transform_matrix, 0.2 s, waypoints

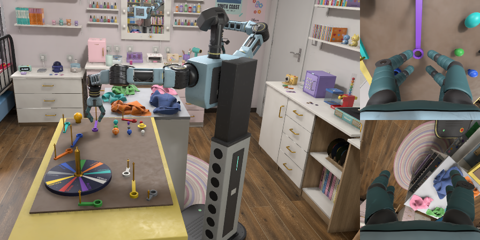R 353 -443 372, 0 0 -100, 0 100 0, 112, tips 19 -66 131, 19 66 131, -19 66 131, -19 -66 131. L 542 385 79, 0 -1 -100, -58 -81 1, 26, tips 19 22 131, 19 -21 131, -19 -21 131, -19 21 131. Base. Camera -973 1365 766, 62 -70 -36, -73 -68 5
right matrix: -1.000 0.000 0.002 0.353 0.000 1.000 -0.001 -0.443 -0.002 -0.001 -1.000 0.372; gripper: 0.112; thumb: 0.019 -0.066 0.131; index: 0.019 0.066 0.131; middle: -0.019 0.066 0.131; ring: -0.019 -0.066 0.131
left matrix: 0.815 -0.580 -0.002 0.542 -0.580 -0.815 -0.006 0.385 0.002 0.006 -1.000 0.079; gripper: 0.026; thumb: 0.019 0.022 0.131; index: 0.019 -0.021 0.131; middle: -0.019 -0.021 0.131; ring: -0.019 0.021 0.131
base: 0.000 0.000 0.000

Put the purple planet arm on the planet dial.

right matrix: -1.000 0.000 0.001 0.354 0.000 1.000 -0.001 -0.444 -0.001 -0.001 -1.000 0.372
left matrix: 0.807 -0.590 0.006 0.542 -0.590 -0.807 0.002 0.396 0.004 -0.005 -1.000 0.067; gripper: 0.029; index: 0.019 -0.022 0.131; middle: -0.019 -0.022 0.131; ring: -0.019 0.022 0.131
